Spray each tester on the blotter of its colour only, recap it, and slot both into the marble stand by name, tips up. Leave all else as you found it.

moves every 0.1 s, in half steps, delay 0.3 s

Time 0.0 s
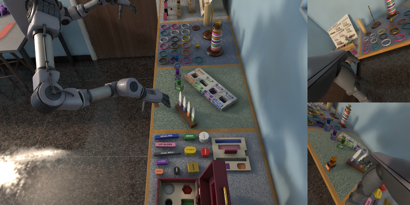C550 R471731446500600500593500537096t515488623i526605624m505606625r484606622l460602603e387648395 L422731657500600500407500463096t515512623i526395624m505394625r484394622l460398603e328696612

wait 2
Rr501490501l500498501
Rr504458494l505476507
Rr505437467l511447495
Rr503449447l512440467
Rr501478457l507462454
Rr500496479l501490466
Rr500499493l499501485
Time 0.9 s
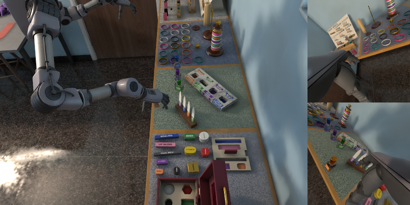C550 R471731446500600500593500537096t515488623i526605624m505606625r489550603l469561606e387648395 L422731657500600500407500463096t515512623i526395624m505394625r484394622l460398603e328696612

Rr500500495l500501494
R500498506502500500500t500503501i500497501m500496500l500500496 L504494496500502500500
R503494516504500502500t500507501i499493501m500493500 L509482487500508500500
R507486544510498505500t500510501i499490501m500490500 L530458466500520498500
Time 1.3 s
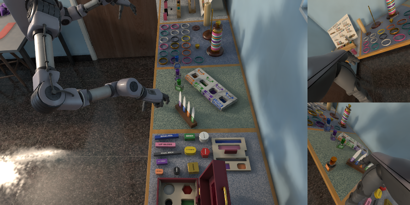C550 R471731446500600500593500537096t515488623i526605624m505606625r489539569l473538563e387648395 L422731657500600500407500463096t515512623i526395624m505394625r484394622l460398603e328696612

R511476575519496511500t500511501i499490500m500489500 L552430440500536498500
R515468603527496514500t500510500i499490500m500489500 L572418419498548496500t500497501i500503501m500504500r500504500l501503501
R518462615531496514500t500511500i499490500m500489500 L580430408498556496500t500493501i499507501m500507500r501507500l501505503
R516462617531494516500t500511500i499490500m500489500 L579452404498558496500t500490501i499510501m500510500r501510500l502507503
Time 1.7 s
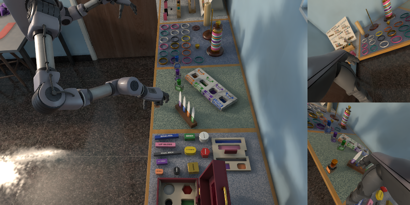C550 R471729452497600505593500538085t515496624i525596626m505598625r489540566l473538560e386656398 L425726652500600500404500472096t515512623i526395624m505394625r484394622l460398603e333696611

R516462615531494516500t500502500i500501500m500498500 L581466402498558496500t500489500i499510500m500511500r501510500l501506503
R518462617531496516500t501517499i500493500m500492499r500500498l500500499 L583474404498558496500t500490500i499510500m500511500r501511500l501505502
R519462621531496516500t500500499i500499500m500498500r500501500l500499500 L585476402498560496500t500490500i499510500m500511500r501511500l501506502
R516464619531496516500t500502500i500497500m500496500r500500501l500499500 L581478404498558496500t500489500i499510500m500511500r501511500l502508502
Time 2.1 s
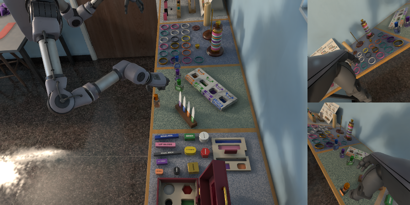C550 R474722476486596525591502541059t515509625i524584626m505584625r489540566l473538560e389676413 L441713634503600499401503510085t515503624i525404626m505402625r485403622l462404606e354697602

R516464617531496516500t499500500i500499499r500500501 L581478402498558496500t500489500i499510500m500511500r501510500l502509501
R516466615531496514500t500501500i500497499l500501500 L581480402498558496500t500489500i499511500m500511500r501510500l502510501
R518464619531494514500i500498500 L583478402498558496500t500494500i500503500m500502500r500505500l502508500
R519464621531494516500t500499500 L578478408498554496500t502474495i499513498m500507499r500505500l502508500
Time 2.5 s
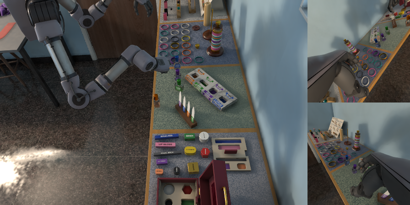C550 R477715498476587543590503544053t515513624i524582626m505581625r489540566l473537559e394689431 L457709616504600496411505545062t515492624i524415626m505415625r486415622l463411609e371693594

R518466617531496516500 L568480419500548496500t500501500i500503500m500502500r500502500l500502500
R516466617531496516500 L550486438500536498500t499503500m500503500r500503500l501503500
R514468617531496516500 L528492466500520498500t499509502
R514468615531496514500 L509498489i500499500
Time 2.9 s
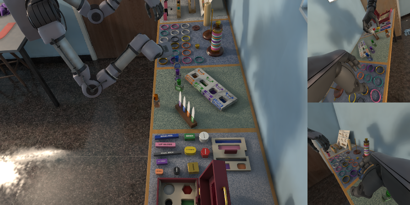C550 R480706526464571561587502549050t515515624i523580626m505580625r489540566l473538559e403697462 L475704594504600493439508579030t516472623i523428625m505425625r487424622l466424609e394678584

R514470609529498514500
R512474587523498510500 L500500500498500500500
R508482556515498507500
R504494524 L500500500500500500500
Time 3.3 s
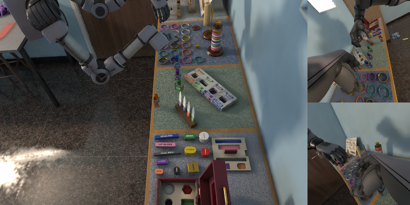C550 R482699548456554572586501552050t515514624i523580626m505580625r489540566l473538559e407697477 L480702588504600493451508587039t515480624i523427626m505426625r487426622l466426609e398673583

R500500506
hold
hold
R500500500502500500500
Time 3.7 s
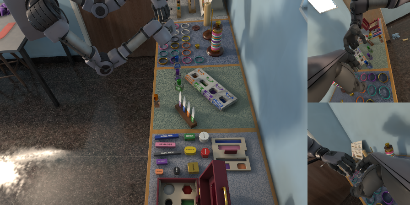C550 R484695561452543577585500553050t515514624i523580626m505580625r489540566l473538559e410694487 L481702588504600492451509587038t515480625i523427626m505426625r487427622l466426609e398673583

B498497496
B492489486
B484477471
B476466457
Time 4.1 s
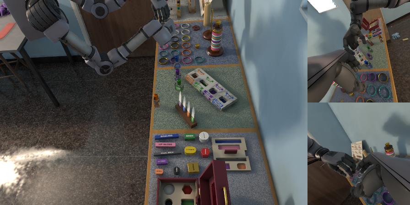C550 R484695561452542577585500553050t515514624i523580626m505580625r489540566l473538559e410694487 L481702588504600493451508587038t515480625i523427626m505426625r487427622l466426609e398673582

B469457445
B463450437
B460446432
B461447433
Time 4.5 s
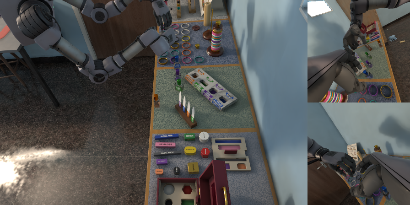C550 R483695532461542582590500543050t515514624i523580626m505580625r489540566l473538559e402694466 L483702558503600492460509591038t515480625i523427626m505426625r487427622l466426609e401673562

B463450435
B466455441
B471460448
B479470462
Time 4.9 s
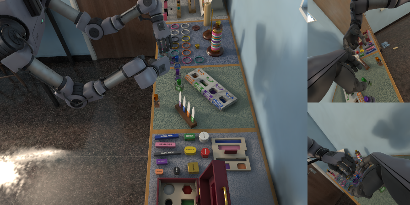C550 R475695479477542588597500526050t515514624i523580626m505580625r489540566l473538559e382694430 L480702505502600492479508597038t515480625i523427626m505426625r487427622l466426609e400673525

B487482476
hold
hold
hold
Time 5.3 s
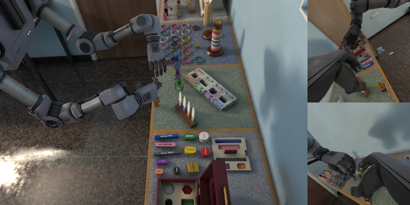C550 R464695447488542590599500514050t515514624i523580626m505580625r489540566l473538559e367695411 L472703473501600492490508599038t515480625i523427626m505426625r487427622l466426609e395673502

hold
hold
hold
hold
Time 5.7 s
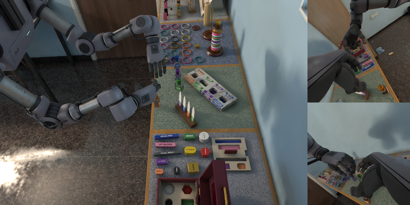C550 R464695448488542590599500514050t515514624i523580626m505580625r489540566l473538559e367694411 L472702474501600492490508599038t515480625i523427626m505426625r487427622l466426609e395673503

R500502500
R500508500e500508500 L500508500e500508500
R500522500e500522500 L500522500e500522500
R500536500e500536500 L500538500e500538500
R500550500e498544500 L500550500e498546500
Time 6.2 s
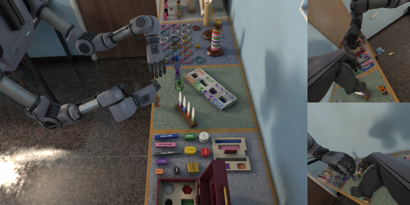C550 R464695448488542590599500514050t515514624i523580626m505580625r489540566l473538559e367695411 L472702473501600491490509599038t515480625i523427626m505426625r487427622l466426609e395674502

R500556500e498546500 L500556500e498548500
R500550500e498544500 L500550500e498546500
R500546500e500544500 L500546500e500546500
R500540500e500544500 L500540500e500544500
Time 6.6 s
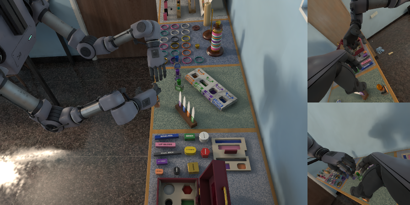C550 R464704448488542590599500514050t515514624i523580626m505580625r489540566l473538559e367703411 L472711473501600492490509599038t515480625i523427626m505426625r487427622l466426609e395682502

R500542500e500544500 L500544500e500544500
R500542500e500544500 L500544500e500544500
R500542500e500544500 L500542500e500544500
R500546500e500544500 L500544500e500544500
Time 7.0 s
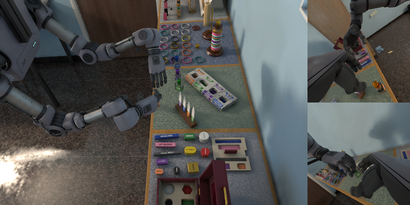C550 R464713448488542590599500514050t515514624i523580626m505580625r489540566l473538559e366712410 L472720473501600491490509599038t515480625i523427626m505426625r487427622l466426609e395691502

R500544500e500544500 L500542500e500544500
R500538500e500544500 L500538500e500544500
R500526500e502538500 L500526500e502536500
hold
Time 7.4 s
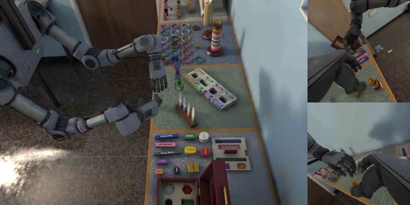C550 R464721448488542590599500514050t515514624i523580626m505580625r489540566l473538559e366719410 L472728473501600491490509599038t515480625i523427626m505426625r487427622l466426609e395698502

hold
hold
hold
hold
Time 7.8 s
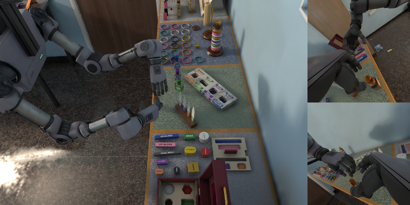C550 R464726448488542590599500514050t515514624i523580626m505580625r489540566l473538559e367726411 L472734473501600491490509599038t515480625i523427626m505426625r487427622l466426609e395705502

L496518500t500497500i500503500m500502500r500502500l500502500
L494534500500502500500i500502500m500501500r500503500l501503500
L492548501t501489498i500506499m500503500
L494548500500502500500t500498500i500503500r500502500l500502500
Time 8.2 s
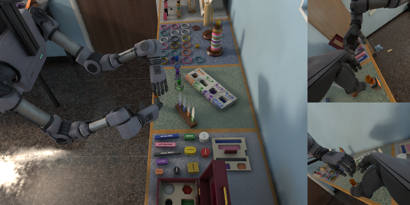C550 R464727448488542590599500514050t515514624i523580626m505580625r489540566l473538559e367726411 L472734473501600491491509599038t515480625i523427626m505426625r487427622l466426609e395705502

L498538500t500496500i500505500m500505500r500505500l501505500
L500524500i500504500m500505500r500505500
Lt500497500i500505500m500505500r500505500l501505500
Lt500496500i500505500m500505500r500505500l501505500
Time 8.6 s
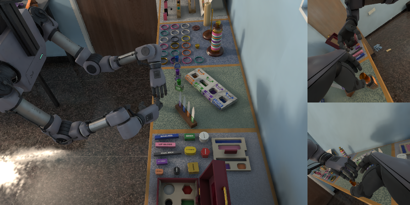C550 R464727448488542590599500514050t515514624i523580626m505580625r489540566l473538559e367726411 L471742473501600491492509599027t516472624i522432625m505429625r487430622l467429609e393707503

Li500504500m500505500r500505500l501505500
Lt500501500i500501500m500505500r500505500l501505500
Lm500505500r500505500l501505500
Lm500505500r500505500l501505500
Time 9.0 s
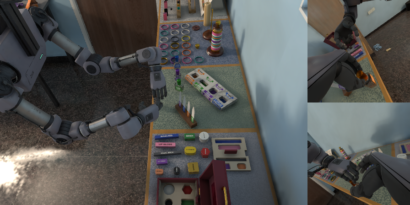C550 R464727448488542590599500514050t515514624i523580626m505580625r489540566l473538559e367726411 L471745473501600491492509599021t515471624i522436625m505435625r488436622l468435609e393707503

Lm500505500r500505500l501505500
Lm500505500r500505500l501505500
Lm500505500r500506500l501505500
Lt500492498i500504499m500501499r500501500l500501500
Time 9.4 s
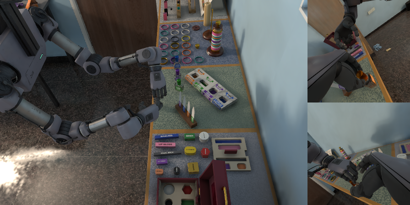C550 R464727448488542590599500514050t515514624i523580626m505580625r489540566l473538559e367726411 L471745473501600491492509599019t515472624i522437626m505441625r488442622l469441609e393708503

Lt501485496i499507498m500501498
Lt501487497
Lt501488497i499508498m500502499
Lt502486496i499510497m500504499
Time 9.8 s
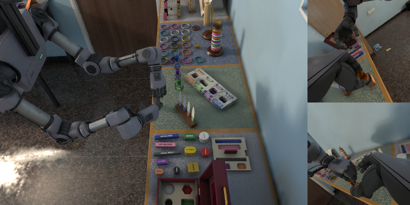C550 R464727448488542590599500514050t515514624i523580626m505580625r489540566l473538559e367726411 L471745473501600491492509599016t515472624i522438625m505446626r489448622l471447609e393708503

hold
Lt502485496i499512496m500505498r500501500l500501500
Lr500502500
hold
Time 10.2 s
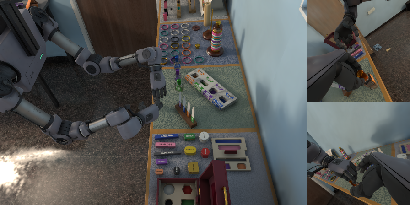C550 R464727448488542590599500514050t515514624i523580626m505580625r489540566l473538559e367726411 L471745473501600491492509599012t515468624i522437626m505445625r489446622l470445609e393708503

hold
L502492500
R502504502 L506482504
R513518515 L525474518498494500500
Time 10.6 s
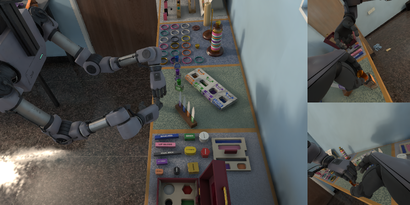C550 R464727448488542590599500514050t515514624i523580626m505580625r489540566l473538559e367726411 L471745473501600492492509599012t515468624i522437626m505445625r489448622l471446609e393708503

R526536530 L547474535498488500500
R544560551 L557490546498486502500t503483495i499513496
R553576562 L551512541498488502500t503481494i499514496m500505498
R557586570 L532526526t503479493i499516495
